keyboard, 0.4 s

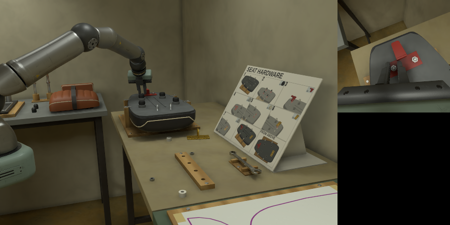R -143 297 1610, 3 86 51, 100 -1 -5, 16. Base. Camera 418, -1 25 97, 100 4 0

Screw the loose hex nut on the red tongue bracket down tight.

> q1 x16
